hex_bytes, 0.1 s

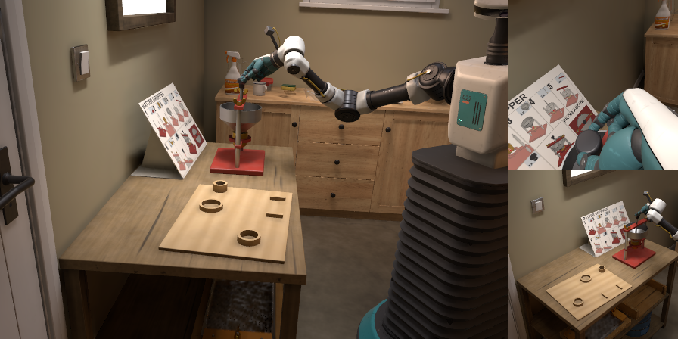R -29 262 1617, -72 67 -17, -21 1 98, 15, tips 15 25 124, 15 67 125, 7 45 62, -10 43 56, -22 42 51. Base. Camera 595, 2 36 93, 100 -5 0

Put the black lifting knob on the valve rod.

7ED7FF812800800800FF3800800800800800800800800800800800800800800800800800800
